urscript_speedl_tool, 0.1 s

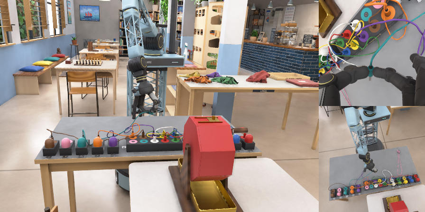R -36 465 1325, 27 93 -25, -78 37 50, 6, tips 0 -18 158, 30 95 177, 0 11 160, -30 94 176. Base. Camera 614, 1 31 95, 100 -4 0

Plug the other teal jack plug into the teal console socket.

speedl(in_tool([0.090, -0.049, -0.019, 0.09, 0.50, -0.29]), a=5)
rq_move(255)
set_thumb([0.000, 0.000, 0.000])
set_index([0.000, 0.000, 0.000])
set_middle([0.000, 0.000, 0.000])
set_ring([0.000, 0.000, 0.000])
set_base([0.000, 0.000, 0.00])
